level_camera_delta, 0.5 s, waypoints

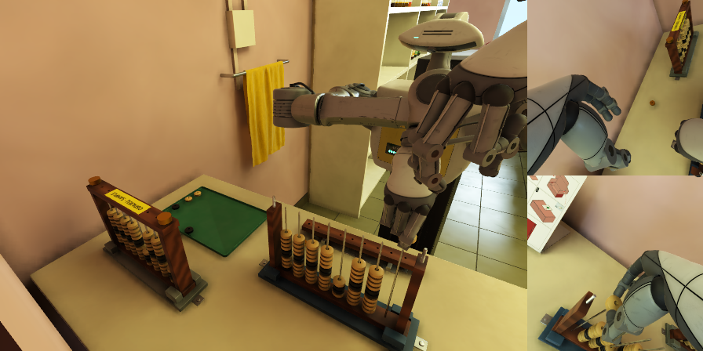R 222 331 346, 0 100 0, -58 0 -81, 11, tips 17 32 122, 18 69 123, 7 48 69, -11 46 62. L 195 144 247, 0 100 0, 97 0 26, 54, tips 13 -16 134, 26 -86 135, 6 -86 135, -11 -44 71. Base. Camera 577, -3 49 87, 100 6 0

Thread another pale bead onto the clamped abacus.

R499533500500500500489t500504499i501496499m500500500r500500500 L500500500500500500500t500501500i500500500m500500500r500500500 B500500500
